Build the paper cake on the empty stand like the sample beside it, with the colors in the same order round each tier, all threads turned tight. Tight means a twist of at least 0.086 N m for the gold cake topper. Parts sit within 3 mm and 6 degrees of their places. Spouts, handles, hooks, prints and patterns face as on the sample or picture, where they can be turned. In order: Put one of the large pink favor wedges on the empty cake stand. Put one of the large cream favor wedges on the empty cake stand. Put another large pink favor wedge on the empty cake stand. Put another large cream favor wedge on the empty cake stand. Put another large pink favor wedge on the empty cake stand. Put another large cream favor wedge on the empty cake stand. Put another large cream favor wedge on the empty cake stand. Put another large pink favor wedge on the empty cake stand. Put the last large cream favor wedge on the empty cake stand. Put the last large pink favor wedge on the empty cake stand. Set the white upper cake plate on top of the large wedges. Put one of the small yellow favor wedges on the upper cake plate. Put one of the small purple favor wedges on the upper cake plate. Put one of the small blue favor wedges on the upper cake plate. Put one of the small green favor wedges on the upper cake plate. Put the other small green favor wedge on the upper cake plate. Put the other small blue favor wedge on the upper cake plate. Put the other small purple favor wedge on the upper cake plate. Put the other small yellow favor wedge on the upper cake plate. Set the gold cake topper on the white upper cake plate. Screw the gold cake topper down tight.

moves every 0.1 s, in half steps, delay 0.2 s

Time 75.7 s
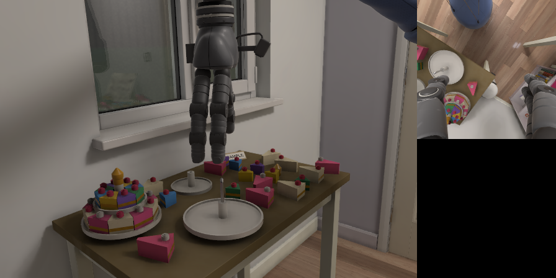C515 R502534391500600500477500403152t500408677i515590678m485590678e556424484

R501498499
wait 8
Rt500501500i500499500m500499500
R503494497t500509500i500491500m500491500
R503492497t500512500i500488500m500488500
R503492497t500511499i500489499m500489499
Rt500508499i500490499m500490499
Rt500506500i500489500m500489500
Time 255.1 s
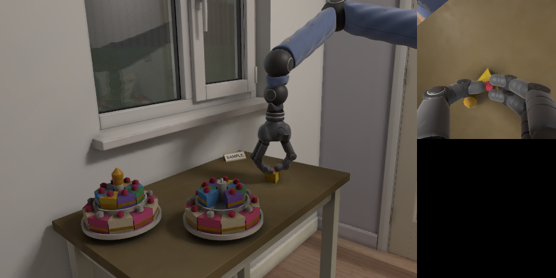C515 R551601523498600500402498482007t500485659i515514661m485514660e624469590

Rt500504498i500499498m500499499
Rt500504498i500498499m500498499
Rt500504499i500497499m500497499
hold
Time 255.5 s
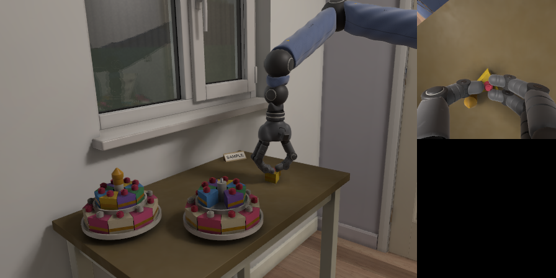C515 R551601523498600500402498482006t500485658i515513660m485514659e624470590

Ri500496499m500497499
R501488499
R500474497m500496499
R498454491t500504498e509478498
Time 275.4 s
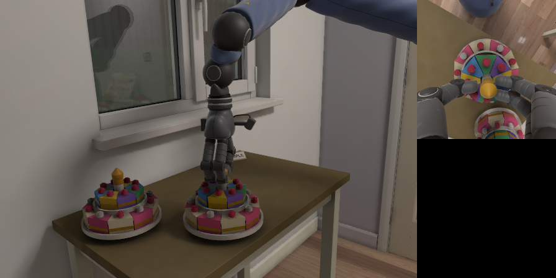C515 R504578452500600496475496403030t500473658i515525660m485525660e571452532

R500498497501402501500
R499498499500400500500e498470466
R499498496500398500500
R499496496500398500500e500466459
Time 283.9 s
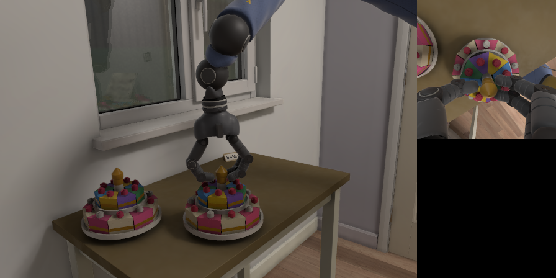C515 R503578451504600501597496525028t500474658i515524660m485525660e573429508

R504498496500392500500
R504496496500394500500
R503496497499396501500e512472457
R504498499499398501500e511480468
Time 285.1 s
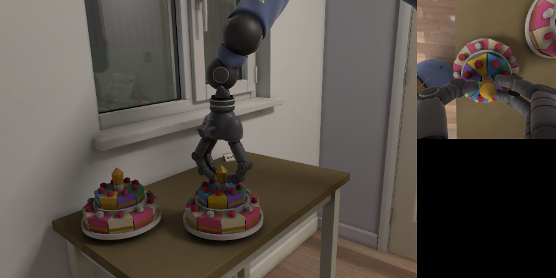C515 R504578451497600502421496561028t500474658i515524660m485525660e579416495

Rt500499500i500495500m500495500e494514514
Ri500495500m500499500
Rt500502499i500498499m500498499
Rt500506497i500496497m500495497
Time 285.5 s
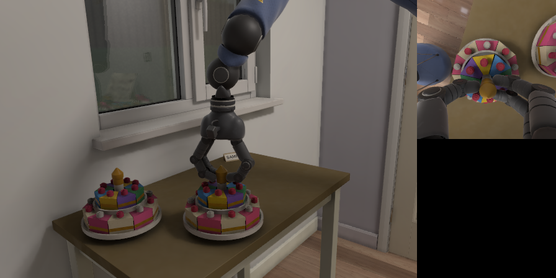C515 R504578451496600501410496543021t500477659i515520660m485521660e578420502

R503496497500504500500t500510495i500493496m500492496
R503496497500524500500i500493496e488522522
R502496496500550500500t500509496i500492497m500491497
R500494497500578500500i500491496
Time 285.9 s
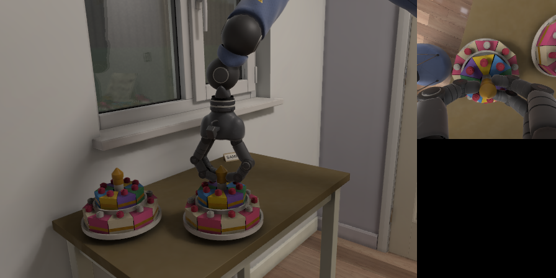C515 R504578451496600501411496546018t500479658i515518660m485520660e577422504

R499494496501596501500
R499496496501602501500m500491496
R500494497500604500500
R500494497500604500500e484540521
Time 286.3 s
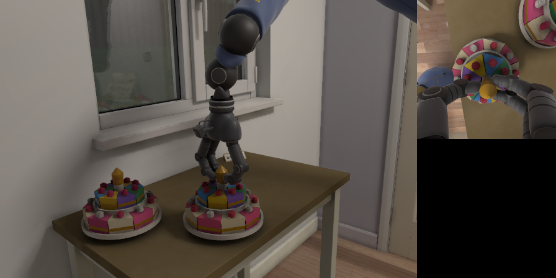C515 R504578451497600503444496583017t500479658i515518660m485519660e575427508

R500496497500604500500
R500494497501604501500
R500496497500604500500
R500496497501602499500e486538521
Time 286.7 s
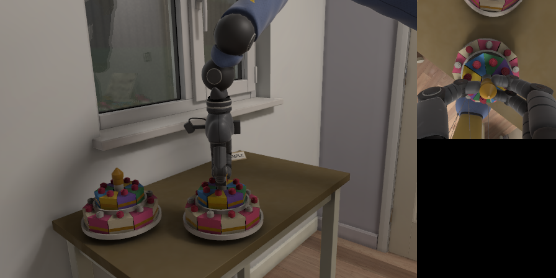C515 R503578451500600503526497596017t500479658i515518660m485519660e571437516

R500494497501604499500
R500494497501604501500
R501496499501604501500e490542528
R501496499500602500500
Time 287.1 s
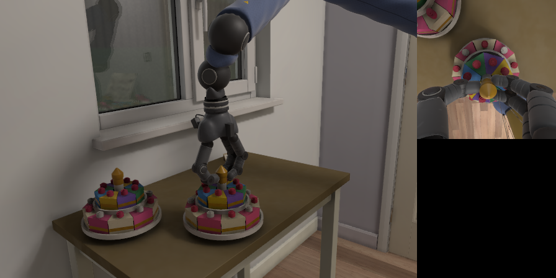C515 R503578451503600503580496559017t500479658i515518660m485519660e570443520

R501496499500604500500
R501494499500604500500e495540527
R501494499501602499500
R503496497501600499500
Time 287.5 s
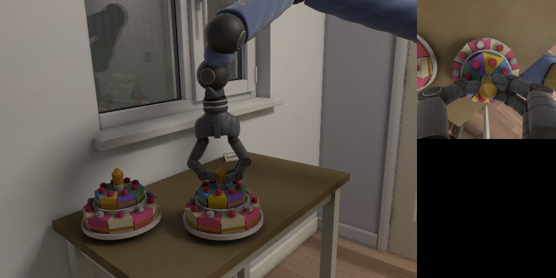C515 R503579452504600500599496487017t500479658i515518660m485519660e569452527

R503496497500598500500e498536524
R503494497500598500500
R503494497500598500500
R502496496500600500500e499534520
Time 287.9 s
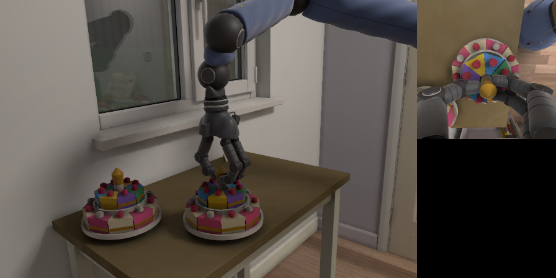C515 R504579452503600497557496418017t500479658i515518660m485519660e569460534

R502494496500598500500
R502494496500596500500
R502496496500594500500e497526508
R502494496500594500500
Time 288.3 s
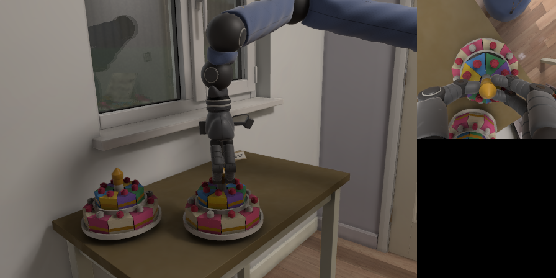C515 R504579452500600496488496401017t500479658i515517660m485519660e569467538

R502494496500596500500
R502494496500596500500e496524504
R502494496500594500500i500493497
R500494494500586500500e499488493
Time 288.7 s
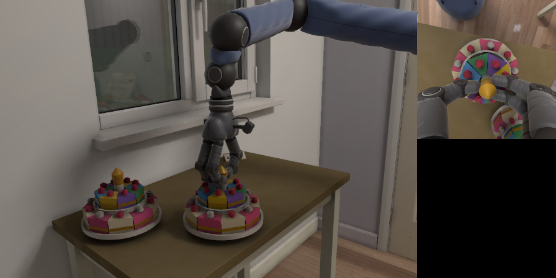C515 R504579452498600496433496426017t500478658i515517660m485518660e568471540

R502494496500574500500i500494497m500493496e504450480
R502494496500546500500t500504499i500497499m500497499e505442476
R502494496500516500500t500499500i500501500m500501500e505460485
R502494496500498500500t500498500i500502500m500502500e503472489
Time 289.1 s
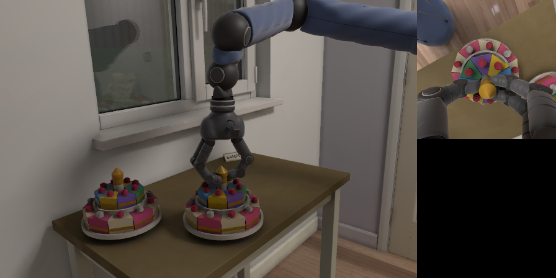C515 R504579451496600498402496479017t500479658i515517660m485518660e568468538

R503496497500490500500t500497499i500503499m500503499e503478492
R503496497500474500500t500497499i500504499m500503499e505480493
R503496500500452500500t500496500i500506500m500504500
R501498501500430500500t500499500m500504500
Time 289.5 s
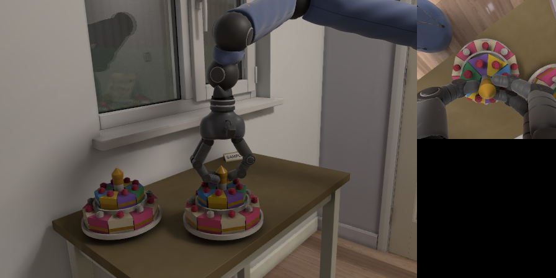C515 R504579451497600498401496484022t500476658i515520660m485521660e569460535

R501498501500414500500m500502500e503482494
R500498500500410500500t500501500i500501500
R500496500501412501500t500500501e500494494
R500498500500414500500
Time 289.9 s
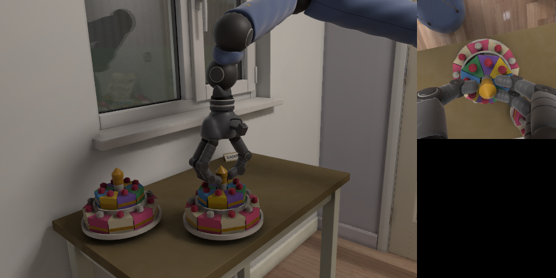C515 R504578452498600497425496434029t500474658i515525660m485525660e571454533

R500498500500410500500e501482486
R500496500500404500500
R500496497500400500500
R500498497500398500500e498472469
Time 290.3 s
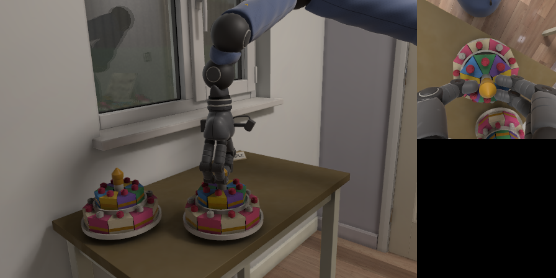C515 R504579452500600496473496404029t500473659i515525660m485525660e571452532

R499498499500400500500
R497494497501400501500
R500496497501400501500e499466460
R499496496500400500500
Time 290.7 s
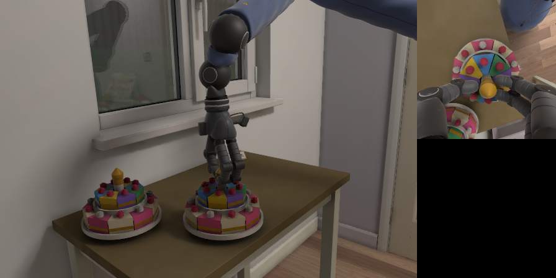C515 R504578452503600497545496411029t500473659i515525660m485525660e571445526

R500498494500398500500e500466456
R500498497500396500500
R502498496500396500500e503464453
R502496496500396500500
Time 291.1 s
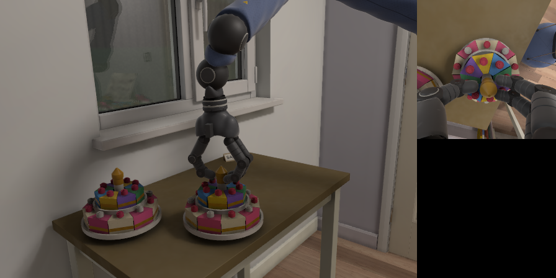C515 R503578452504600499593496465029t500473659i515525660m485525660e572438518

R503496494500394500500
R502496496500394500500e508466452
R502498496500394500500
R504498496500396500500e510466452
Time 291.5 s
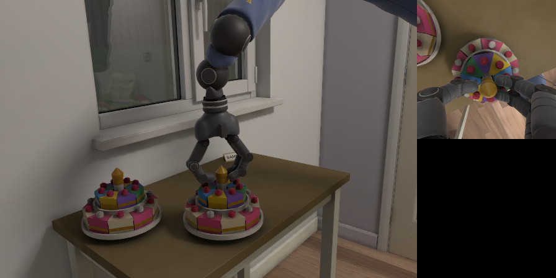C515 R503578451503600502587496549029t500473659i515525660m485525660e574427505

R504496496500396500500
R504496496499394501500
R503498497499396501500e511474459
R506498500500398500500e510480469
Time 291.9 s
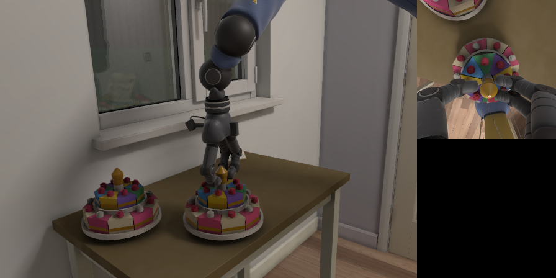C515 R503578451501600504537496593029t500473659i515525660m485525660e576421497

R504496499500400500500e505492490
R504498499500402500500e500502508
R503498500500410500500e498508521
R504498499500422500500e493522542
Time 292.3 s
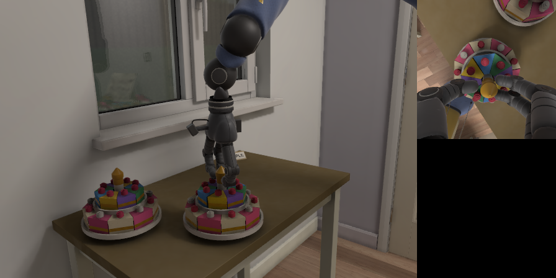C515 R504578450498600503462496593029t500473659i515525660m485525660e578416491

R501496499500442500500t500505500i500495500m500495500e488530552
R501496499500468500500e488528543
R502498496500488500500i500495500m500495500
Rt500498500i500495500m500499500
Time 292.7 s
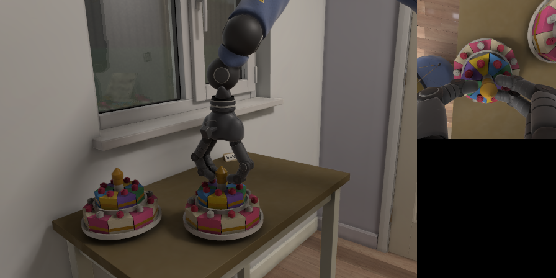C515 R504578451496600502418496558027t500474659i515524660m485524660e578419498

Rt500500499i500499499m500499499
Rt500504497i500497498m500496498
R503498497t500508496i500494497m500492497
R503496497500510500500t500511494i500490495m500489495e489522521
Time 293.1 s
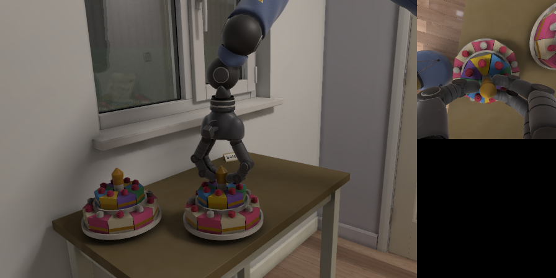C515 R504578451496600501415496553022t500476659i515520660m485522660e578420501

R502496496500536500500t500512494i500490495m500488495e479550554
R500496497500564500500t500513493i500488494m500487494e475560558
R500496497500588500500t500512494i500488495m500487494
R499496496501602501500
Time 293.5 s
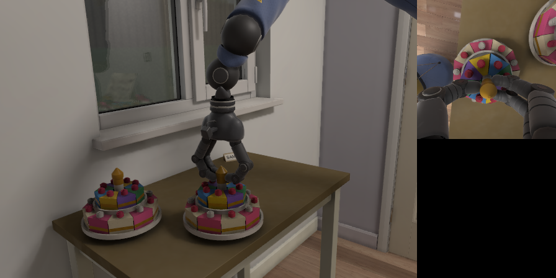C515 R504578451497600502422496562018t500479657i515519659m485521660e576424506

R499496496501606501500
R499496496500606500500t500513494
R499496499500606500500e484540518
R499496499500608500500
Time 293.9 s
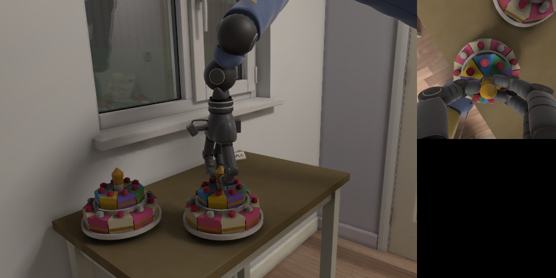C515 R504578451499600503490496599017t500480657i515518659m485520660e572436515

R499496499501608501500
R500498500500606500500
R501498499501604499500e488542522
R501498499501602499500
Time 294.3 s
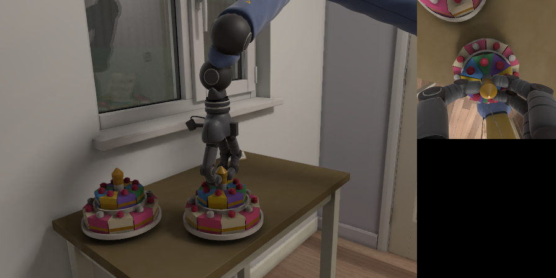C515 R503579451501600503556497583017t500480657i515518659m485520660e570442519

R501498499500602500500
R501498499500602500500e495540527
R501498499500602500500
R503498497501602501500
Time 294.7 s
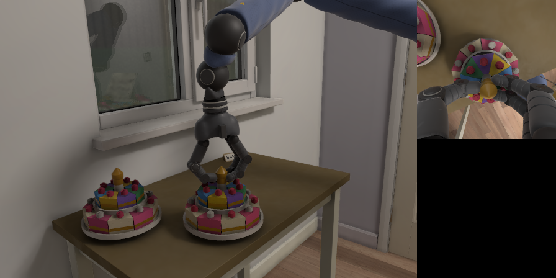C515 R503579452504600501598496521017t500480657i515518660m485520660e568450525

R503498497500600500500
R503498497500598500500e496538522
R503500497501598499500
R503500497501598499500e498532518
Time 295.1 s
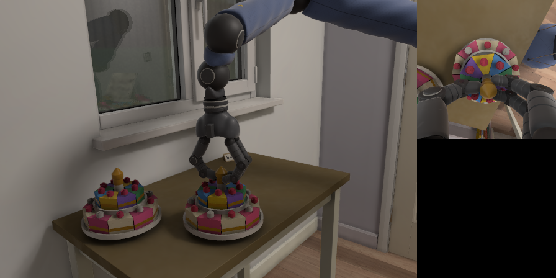C515 R503579452503600498586496449017t500480657i515518659m485520660e568458531

R502500496500598500500
R503498494500598500500
R503498494500598500500e499532517
R503498494500596500500
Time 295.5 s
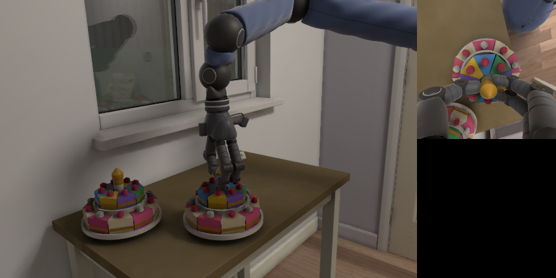C515 R504579452502600496522496403016t500480657i515518659m485520659e568467537

R503498494500596500500
R502498493500594500500e498516504
R500498494500584500500e502476490
R500498494501570501500e505446479
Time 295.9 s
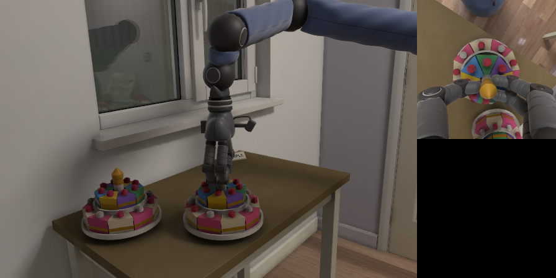C515 R504579452499600496453496412016t500480657i515517659m485519659e568471540

R502496496501552501500e505448479
R500496497500534500500i500493497m500488495
R499496499500518500500
R500494500
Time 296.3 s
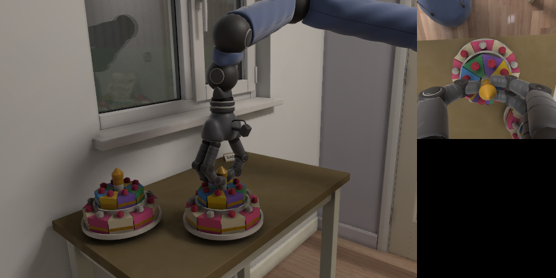C515 R504580451497600497421496439015t500480658i515515658m485519659e569463537

Rt500515492i500493497m500486494
hold
hold
hold
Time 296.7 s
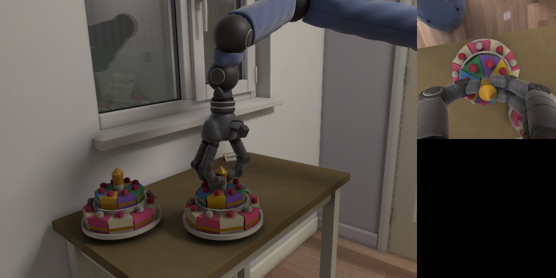C515 R504580451497600497416496445014t500480658i515514658m485519659e569463537

hold
Rt500508496i500496498m500492497
Rt500499500i500499500m500499500
Rt500498500i500501500m500501500
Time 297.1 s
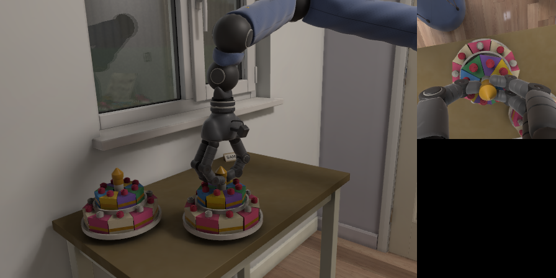C515 R504580451496600497416495445014t500480658i515514658m485519660e569463537

Rt500498500i500503500m500503500
Rt500497499i500504499m500504499
Rt500493499i500511500m500508499
Rt500487499i500518500m500513499
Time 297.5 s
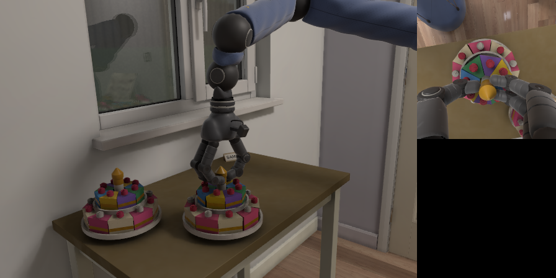C515 R504579451497600497416496445018t500477659i515516659m485521660e569462537

Rt500491500m500509500
Rt500495501i500508501
Ri500501501m500500501
hold
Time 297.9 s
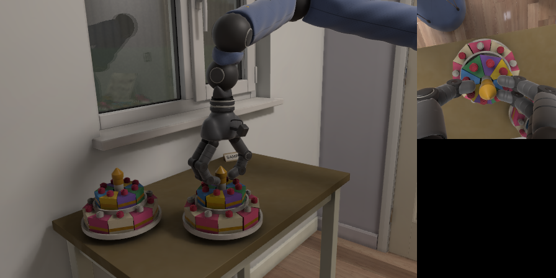C515 R504579452497600497416496446043t500467658i515532659m485532660e569462537

R503496497
R501494499t500501500
R501490499
R501486499
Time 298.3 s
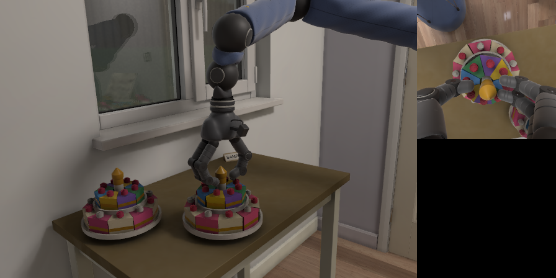C515 R504579451497600497416496446044t500466659i515533660m485532660e570462537

R502482496
R502472496t500496504i500507508m500508508e506474492
R500456497t500492510i500507510m500507510e513446485
R501436499t500491510m500506508e519436485
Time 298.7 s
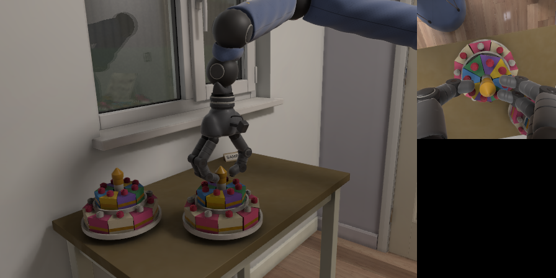C515 R504576451497600497416496446047t500465660i515534662m485534663e570459536

R503420497t500494507i500504505m500504505e522444491
R501418499t500497503e519456494
R501426499t500500501e522444485
R501444499t500500499e521440478
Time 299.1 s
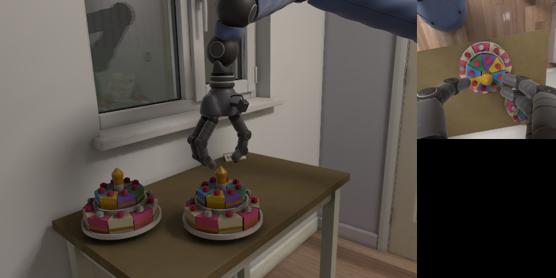C515 R504563451497600497416496446063t500456671i515542671m485542671e574449534

R502462496t500502498e513462485
R500478497t500501499
R501490499t500499500
hold
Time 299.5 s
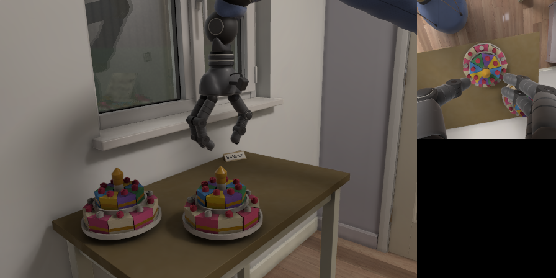C515 R504552451497600497416496446063t500457670i515543672m485543672e579437531

hold
hold
hold
hold
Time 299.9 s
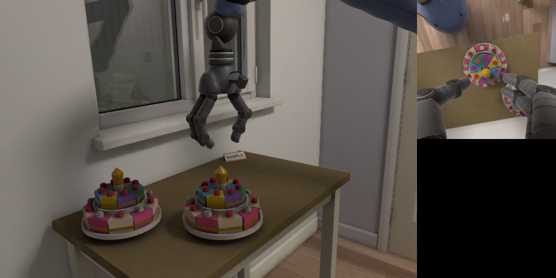C515 R504552452497600497416496446064t500456670i515543672m485543672e579437531

hold
hold
hold
hold
